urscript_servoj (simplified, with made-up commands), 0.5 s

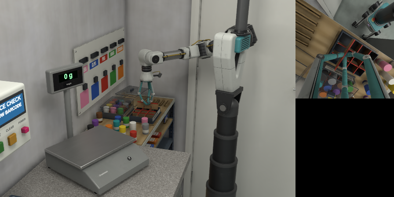R joints 64 34 -80 102 70 -90 -43, 552 -108 84, -3 0 -100, -32 95 1, 0, tips 0 -8 199, 4 3 199, -5 2 199. Torso joints 504. Base. Camera -602 1605 878, 52 -78 -35, -83 -56 0
servoj([1.1204, 0.5929, -1.3935, 1.7751, 1.2194, -1.5767, -0.7436])
rq_move(255)
set_thumb([0.000, -0.008, 0.199])
set_index([0.004, 0.003, 0.199])
set_middle([-0.005, 0.002, 0.199])
set_torso([0.504])
set_base([0.000, 0.000, 0.0000])

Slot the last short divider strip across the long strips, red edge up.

servoj([1.0938, 0.6150, -1.4037, 1.8086, 1.1615, -1.5333, -0.7276])
rq_move(231)
set_thumb([0.000, 0.010, 0.192])
set_index([-0.013, -0.012, 0.190])
set_middle([0.011, -0.012, 0.190])
set_base([0.000, 0.000, 0.0001])
